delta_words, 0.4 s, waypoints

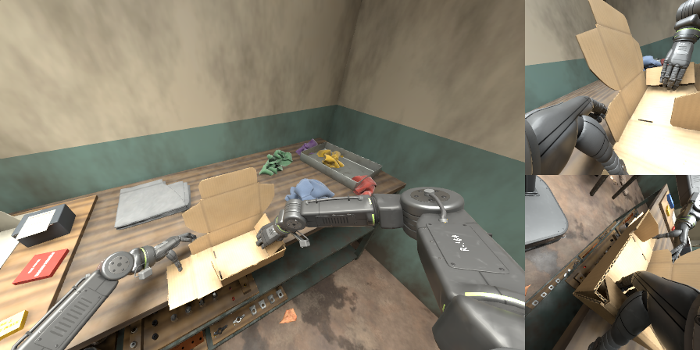R 42 582 382, 18 89 42, -92 30 -26, 81, tips 12 -9 103, 18 85 105, 4 89 105, -11 85 103, -24 88 86. L -252 576 330, 54 83 10, -26 28 -92, 81, tips 4 12 101, 18 -81 107, 3 -90 105, -10 -90 102, -24 -88 86. Base. Head -13 36. Camera 1412, 0 59 81, 100 0 0

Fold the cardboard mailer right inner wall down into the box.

R right 4 down 9 away 2 cw 1 tipright 1 close 13t501504501i502490502m500500500r499493501l500500500 L left 15 down 5 near 19 tipnear 4 ccw 15 tipright 5t509499502i500492498m500500499r500500500l500500500 B500500500
